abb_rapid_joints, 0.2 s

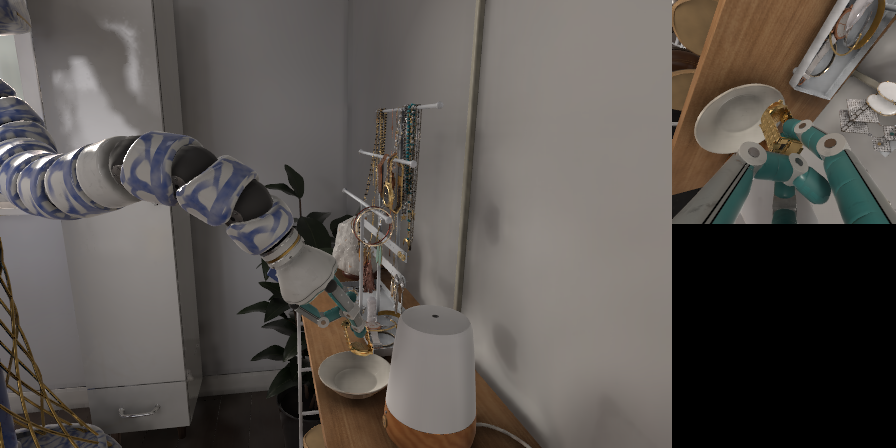R joints 3 16 25 13 55 -25 -36, 878 -594 77, 61 3 -79, 79 3 61, 13, tips 0 27 99, 7 4 149, -7 5 150. Torso joints 664. Camera 764 -1150 370, 15 96 -23, 99 -16 0
MoveAbsJ [3.0,15.5,25.1,12.5,55.3,-25.0,-35.8], vmax, fine, tool0;
g_MoveTo 13.0;
Set_thumb [0.0,27.1,99.4];
Set_index [6.5,3.7,149.5];
Set_middle [-7.3,5.3,149.7];
Set_torso [664.5];

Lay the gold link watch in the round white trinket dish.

MoveAbsJ [3.7,17.7,24.4,10.1,50.1,-25.7,-41.9], vmax, fine, tool0;
g_MoveTo 0.0;
Set_thumb [0.0,27.7,99.8];
Set_index [2.9,3.6,147.1];
Set_middle [-2.5,4.7,147.8];
